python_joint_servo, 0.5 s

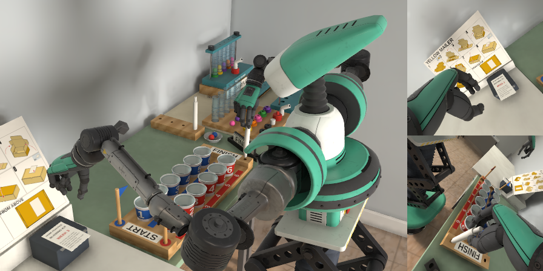R joints 33 97 -29 114 130 -73 -77, 363 -319 199, 1 0 -100, -1 100 0, 13, tips 15 33 124, 24 61 125, 6 61 124, -10 41 61, -22 40 55. L joints 91 92 -67 108 83 -68 19, 491 435 311, 5 0 -100, -100 -1 -5, 28, tips 15 -25 124, 24 -68 125, 6 -69 125, -10 -40 66, -21 -39 59. Torso joints 239. Base. Camera -240 1103 998, 42 -76 -49, -87 -50 2
right.servo_j([0.578, 1.690, -0.514, 1.998, 2.266, -1.268, -1.344])
right.gripper.move(0.013)
right.move_thumb(0.015, 0.033, 0.124)
right.move_index(0.024, 0.061, 0.125)
right.move_middle(0.006, 0.061, 0.124)
right.move_ring(-0.010, 0.041, 0.061)
right.move_little(-0.022, 0.040, 0.055)
left.servo_j([1.594, 1.599, -1.164, 1.890, 1.449, -1.189, 0.329])
left.gripper.move(0.028)
left.move_thumb(0.015, -0.025, 0.124)
left.move_index(0.024, -0.068, 0.125)
left.move_middle(0.006, -0.069, 0.125)
left.move_ring(-0.010, -0.040, 0.066)
left.move_little(-0.021, -0.039, 0.059)
torso.move(0.239)
base.move(0.000, 0.000, 0.000)

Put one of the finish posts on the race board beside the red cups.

right.servo_j([0.561, 1.683, -0.538, 2.003, 2.249, -1.234, -1.359])
right.gripper.move(0.000)
right.move_thumb(0.015, 0.036, 0.123)
right.move_index(0.024, 0.060, 0.125)
right.move_middle(0.006, 0.059, 0.124)
right.move_little(-0.021, 0.040, 0.055)
left.move_ring(-0.010, -0.041, 0.065)
left.move_little(-0.022, -0.040, 0.058)
